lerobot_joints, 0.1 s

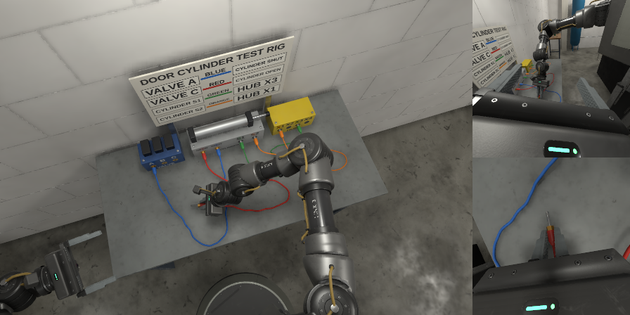R joints 81 43 -119 106 -25 -17 -92, 522 -193 894, 31 42 -86, 80 -60 0, 13. L joints 64 42 -51 101 -49 46 -136, 489 93 1242, -27 -96 -10, -91 28 -30, 110. Torso joints 842. Base. Camera 247 -160 2052, 28 -20 -94, -62 -79 -1
{"right_j1.pos": 80.8, "right_j2.pos": 42.5, "right_j3.pos": -119.2, "right_j4.pos": 105.9, "right_j5.pos": -24.8, "right_j6.pos": -17.1, "right_j7.pos": -92.2, "right_grip.pos": 12, "left_j1.pos": 63.7, "left_j2.pos": 42.4, "left_j3.pos": -50.9, "left_j4.pos": 100.7, "left_j5.pos": -49.1, "left_j6.pos": 45.8, "left_j7.pos": -136.4, "left_grip.pos": 100, "t1.pos": 842.0, "forward.pos": 0.0, "left.pos": 0.0, "turn_left.pos": 0.0}

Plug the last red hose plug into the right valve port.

{"right_j1.pos": 85.0, "right_j2.pos": 42.1, "right_j3.pos": -118.9, "right_j4.pos": 109.6, "right_j5.pos": -28.7, "right_j6.pos": -21.7, "right_j7.pos": -80.5, "right_grip.pos": 0, "left_j1.pos": 63.7, "left_j2.pos": 42.5, "left_j3.pos": -50.8, "left_j4.pos": 100.7, "left_j5.pos": -49.1, "left_j6.pos": 45.8, "left_j7.pos": -136.4, "left_grip.pos": 100, "t1.pos": 841.2, "forward.pos": 0.1, "left.pos": 0.0, "turn_left.pos": 0.0}
